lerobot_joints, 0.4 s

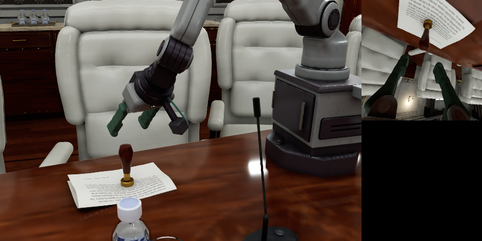R joints -24 53 96 -63 50 140, 475 51 153, 30 -61 -73, 91 42 2, 58. Camera 537 728 399, -23 -91 -34, -97 24 0
{"j1.pos": -24.2, "j2.pos": 53.4, "j3.pos": 96.4, "j4.pos": -63.1, "j5.pos": 50.1, "j6.pos": 140.5, "grip.pos": 58}

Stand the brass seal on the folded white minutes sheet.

{"j1.pos": -25.2, "j2.pos": 48.5, "j3.pos": 96.8, "j4.pos": -58.8, "j5.pos": 52.7, "j6.pos": 135.2, "grip.pos": 61}
